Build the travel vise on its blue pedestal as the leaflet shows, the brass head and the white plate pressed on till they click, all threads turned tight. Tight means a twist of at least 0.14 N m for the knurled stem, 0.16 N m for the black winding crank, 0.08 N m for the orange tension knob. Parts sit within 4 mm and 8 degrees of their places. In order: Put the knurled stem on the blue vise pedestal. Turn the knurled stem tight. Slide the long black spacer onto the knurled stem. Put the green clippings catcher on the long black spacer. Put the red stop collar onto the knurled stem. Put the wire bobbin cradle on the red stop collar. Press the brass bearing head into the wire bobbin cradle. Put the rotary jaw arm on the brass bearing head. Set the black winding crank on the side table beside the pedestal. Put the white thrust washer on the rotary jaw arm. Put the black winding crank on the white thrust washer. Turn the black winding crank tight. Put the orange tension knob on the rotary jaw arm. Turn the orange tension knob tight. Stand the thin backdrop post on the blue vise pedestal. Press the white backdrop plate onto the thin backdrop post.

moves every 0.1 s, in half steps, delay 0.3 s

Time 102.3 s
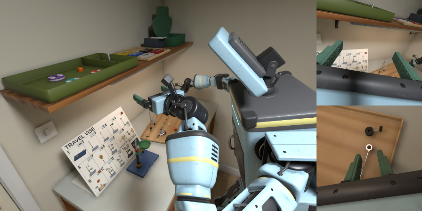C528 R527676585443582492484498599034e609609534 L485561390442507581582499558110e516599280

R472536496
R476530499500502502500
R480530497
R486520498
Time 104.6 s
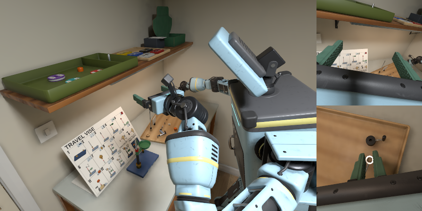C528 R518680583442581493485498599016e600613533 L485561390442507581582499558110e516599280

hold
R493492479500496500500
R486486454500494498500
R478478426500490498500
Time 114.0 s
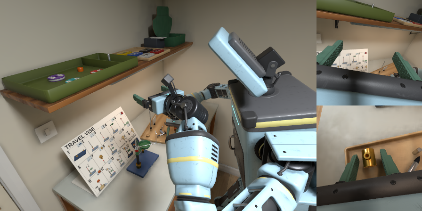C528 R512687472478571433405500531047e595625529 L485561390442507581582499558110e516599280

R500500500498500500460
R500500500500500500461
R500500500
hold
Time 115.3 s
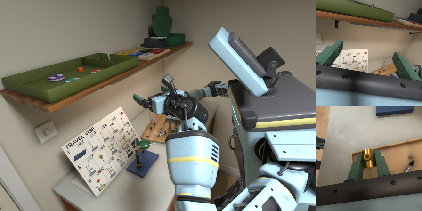C528 R512677472478571433405500531026e596621531 L485561390442507581582499558110e516599280

R498468488494500499500
R498436471488500500500
R498408459484502502500
R497392449480502501500
R494384445480502501500
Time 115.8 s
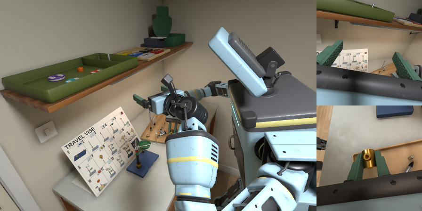C528 R512673470478569431405501531026e596620531 L485561390442507581582499558110e516599280

R491388438484504502500e482478501
R486394431490506501500
R479402424494508499500
R472414415502510498500
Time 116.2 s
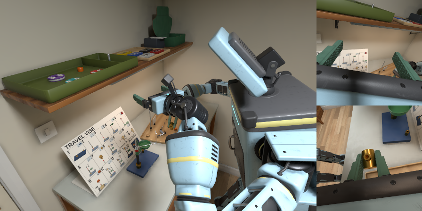C528 R511649459476558422406504533026e594616532 L485561390442507581582499558110e516599280

R464426410508512497500
R457440407513514496500
R449452406517514494500
R437474406517512494500e383464431
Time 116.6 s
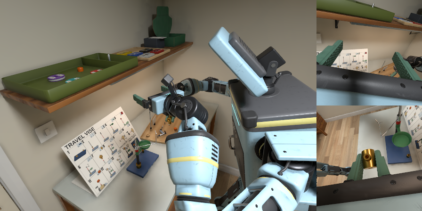C528 R505629442471558424408505539026e579612528 L485561390442507581582499558110e516599280

R424500410515508496500e394474420
R418526424510504499500e414494421
R420540440506502501500
R433544458504502501500
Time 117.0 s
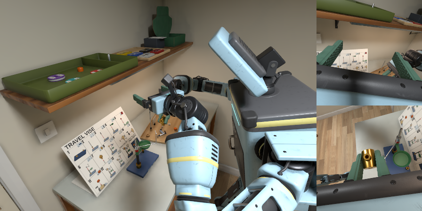C528 R493621421467568434412504548026e554606513 L485561390442507581582499558110e516599280

R452532471
R476518486
hold
R500502502
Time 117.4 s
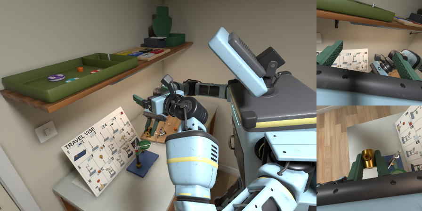C528 R477629408467571438413502549026e543607500 L485561390442507581582499558110e516599280

hold
R500500500
hold
R491500505
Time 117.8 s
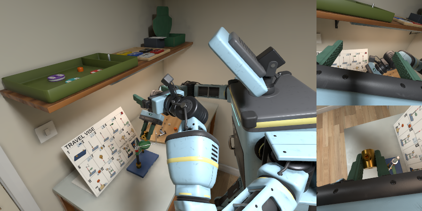C528 R475630407466571438413501549026e542608499 L485561390442507581582499558110e516599280

R473500516502500500500
R456502524
R450502527
R452502525502500502500
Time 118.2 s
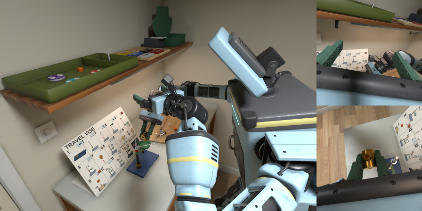C528 R472631409466571438413501549026e542608498 L485561390442507581582499558110e516599280

R458500522
R474502514
R489506506
R498510502
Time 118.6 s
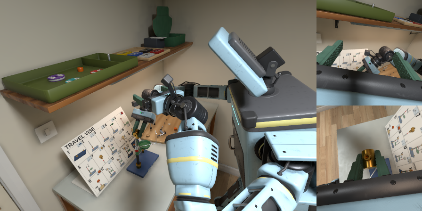C528 R462631414466572439413500549026e540608495 L485561390442507581582499558110e516599280

R500516500
R500520500
R500522500
R500518502
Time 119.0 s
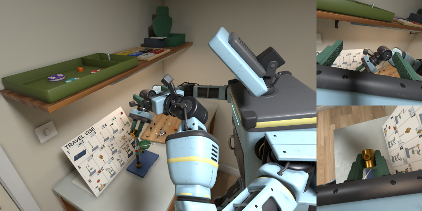C528 R461634415466572439413500549026e540609495 L485561390442507581582499558110e516599280

R500514502
hold
hold
hold
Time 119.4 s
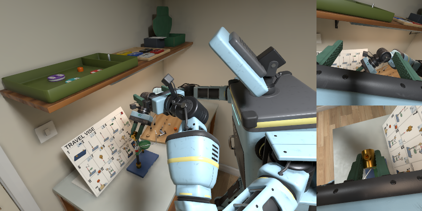C528 R461636415466571439413500549026e540611495 L485561390442507581582499558110e516599280

R500516502
R500526502
R500534502
R500540500
R500534500
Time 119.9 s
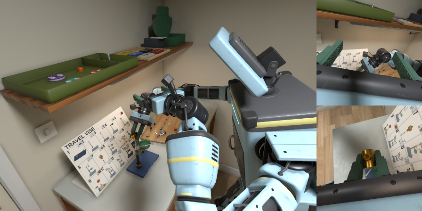C528 R461637415465570438413500549026e540611495 L485561390442507581582499558110e516599280

hold
hold
hold
R500524500
R500514500
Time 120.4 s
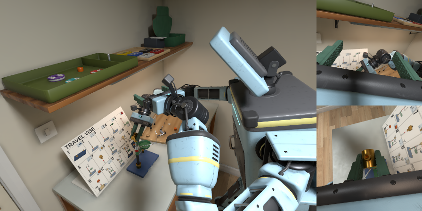C528 R461638415464570438413499549026e541612495 L485561390442507581582499558110e516599280

R500506500
R500498500
R500496500
hold
hold
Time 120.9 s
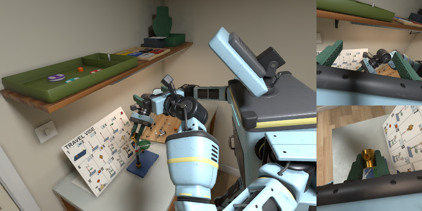C528 R461638415466571439413500549026e540612495 L485561390442507581582499558110e516599280

hold
R500496500500500500520
hold
hold
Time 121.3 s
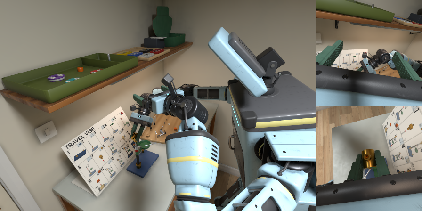C528 R461638415466572439413500549026e540611494 L485560390442506581582499558110e516599280

hold
R501500504
R511480522
R526458542502498500478
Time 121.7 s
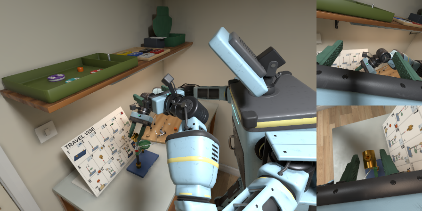C528 R461637415466572439413500549046e540611494 L485561390442507581582499558110e516599280

R551458564512488498500
R571472579525476494500
R584482591535468493500
R587488595540466492500
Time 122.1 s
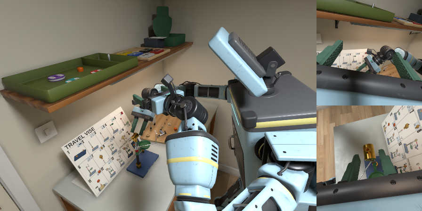C528 R467630423468574441411498546027e544607501 L485560390442506581582499558110e516599280

R584486601541466494500
R577482608541466498500e544456545
R565494612538466499500
R551518612535466499500
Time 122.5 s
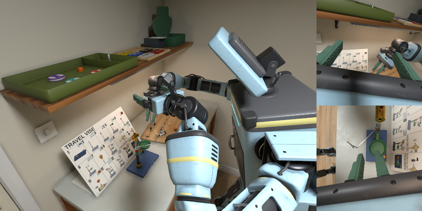C528 R485626444484590458403493522024e552599512 L485561390442507581582499558110e516599280

R534552604525464497500
R519582594517464496500
R505600578511466495500
R500606569507468495500
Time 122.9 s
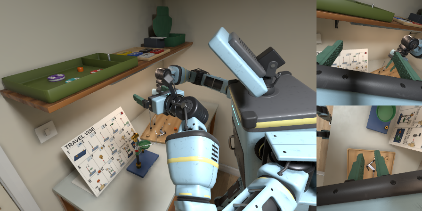C528 R497630468492597478401491494024e563596521 L485561390442506581582499558110e516599280

R495608564505470495500
R493610562503470494500
R494606556503472494500e497530493
R495596552503474494500e493524491
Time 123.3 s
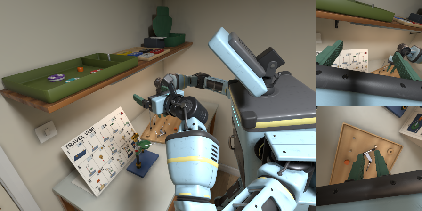C528 R497652484501598483405495469024e568605523 L485561390442507581582499558110e516599280

R496574542503480496500
R498554528502486498500
R498526514502492500500
hold
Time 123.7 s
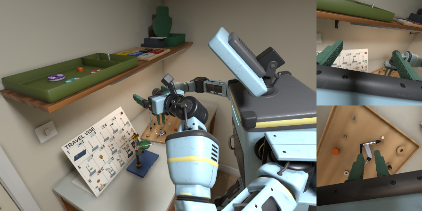C528 R496673495509598484412500452024e566611522 L485561390442507581582499558110e516599280

R500500500
hold
R500504500
R503524496
R503544492
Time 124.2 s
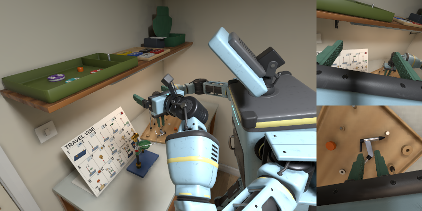C528 R496676497509599486414500448024e566612521 L485561390442507581582499558110e516599280

R505550493
R503544494
R505540495
R503534494
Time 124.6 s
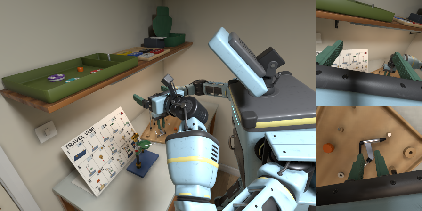C528 R496683496509599485414500448024e566615520 L485561390442507581582499558110e516599280

R502520498
hold
R500508500498502500477
hold
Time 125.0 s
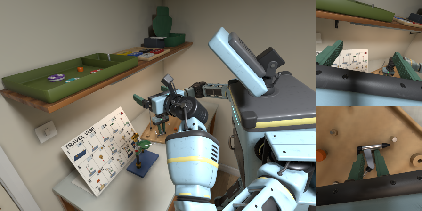C528 R497690495509599486414500449024e565618519 L485561390442507581582499558110e516599280

hold
hold
hold
hold
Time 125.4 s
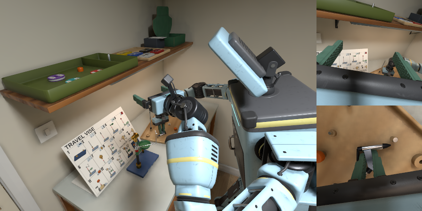C528 R497691495509598485414500449014e565618519 L485561390442507581582499558110e516599280

R500484500
R500466500
R500456500
R502462500
R500478500
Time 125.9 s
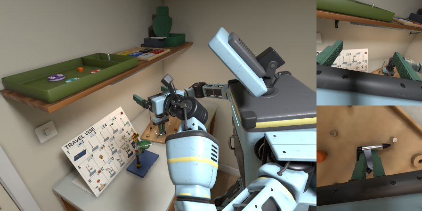C528 R497687495509598485414500449014e566617520 L485561390442507581582499558110e516599280

hold
hold
hold
R502472488502512498500
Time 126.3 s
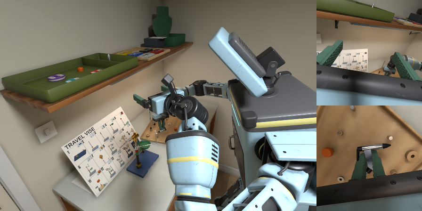C528 R497682495509598485414500449014e567615521 L485561390442507581582499558110e516599280

R504440474505528497500
R505412462507540497500
R507396454507550495500
R507388451505554493500
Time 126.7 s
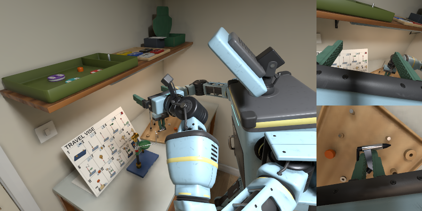C528 R497676492508599486409502458014e567613521 L485561390442507581582499558110e516599280

R507386449505556493500e484452496
R507386449507558493500e479448491
R505390448507562493500e476450486
R503402448507564495500
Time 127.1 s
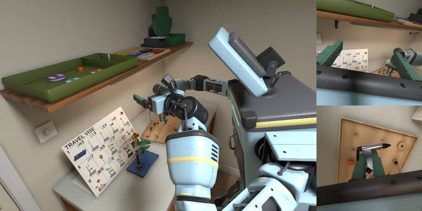C528 R499652482507599488400506497014e565603522 L485561390442507581582499558110e516599280

R501414452507562495500
R499426453507562495500
R496440455507564497500e475452474
R494456457508564497500e479448475
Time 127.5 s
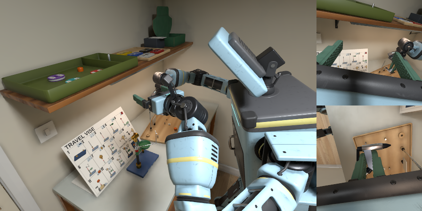C528 R500630470505599490410509543014e559593518 L485561390442507581582499558110e516599280

R492468458508564497500e479458475
R490484460506564499500
R487492464508562501500
R487500466508562501500
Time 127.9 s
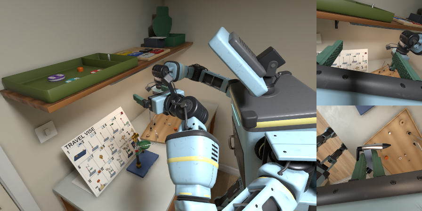C528 R499619461504600495441507581014e554583512 L485561390442507581582499558110e516599280

R484506467508564501500
R480510469506564503500
R478514473505564505500
R477518477507564505500
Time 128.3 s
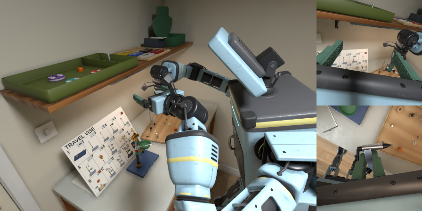C528 R496619453502600499485501599014e549580506 L485561390442507581582499558110e516599280

R475520476507562507500
R471524478505562507500
R471528480505564507500
R468532483505564509500
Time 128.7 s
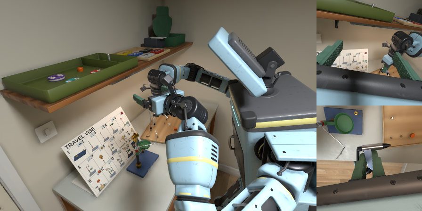C528 R490623447498600505533496594014e544580500 L485561390442507581582499558110e516599280

R468532485506562511500
R468532485506560511500e481500465
R470530486505558509500
R475524488503548508500
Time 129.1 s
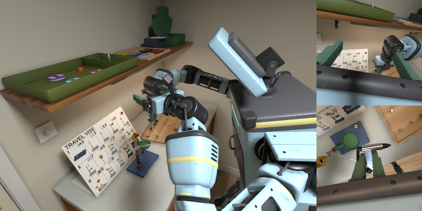C528 R483630443495599510574496568014e539581493 L485561390442507581582499558110e516599280

R483520491503534507500
R490508497502518502500
hold
R500500500
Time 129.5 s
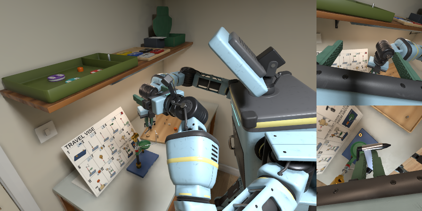C528 R478635441494599516593500537014e536582487 L485561390442507581582499558110e516599280

hold
R498500502
R487498506502502502500
R474498510
R472498510
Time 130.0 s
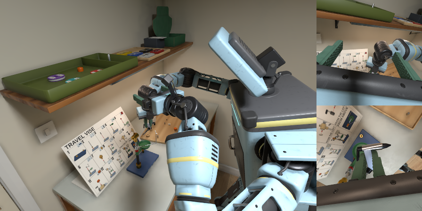C528 R477636441495599516594499535014e535582486 L485561390442507581582499558110e516599280

R475498508502500500500
R484498502
R491498495
R494500489
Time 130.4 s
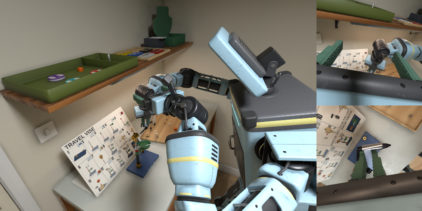C528 R473635443494598517594500534014e534583483 L485561390442507581582499558110e516599280

R492500485
R490500482
R490500482
hold
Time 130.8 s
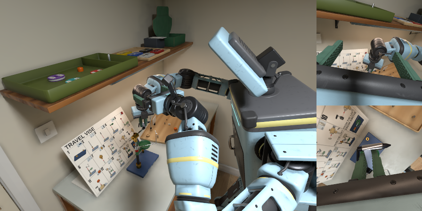C528 R470635441494598518594500534014e533583480 L485561390442507581582499558110e516599280

R498498498
R500498500
hold
R499500496
